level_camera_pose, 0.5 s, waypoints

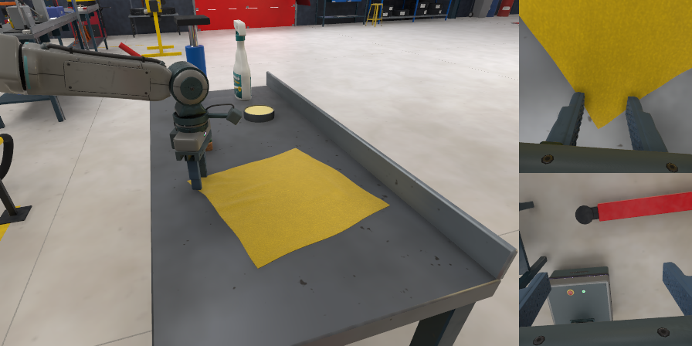R 425 175 -176, 0 100 0, 29 0 -96, 110. L -138 366 586, 0 100 0, -9 0 -100, 40. Camera 1260, -1 52 86, 100 1 0
R606544206500600500529500404110 L465591396500600500491500400040

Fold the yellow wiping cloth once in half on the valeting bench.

L467592396500600500491500400022
